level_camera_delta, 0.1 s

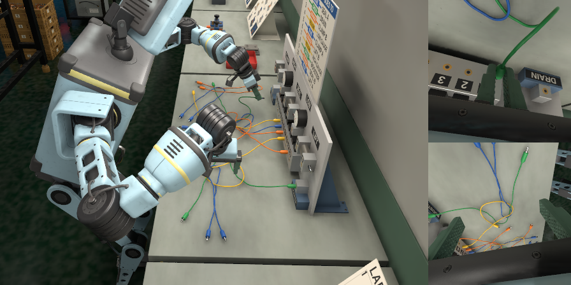R 14 674 771, 0 94 34, -100 -1 1, 110. L 213 818 1422, 49 87 4, -8 0 100, 13. Base. Camera 912, 1 60 80, 100 -2 0

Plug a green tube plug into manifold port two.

R500499500500500500500 L529507487500509499488
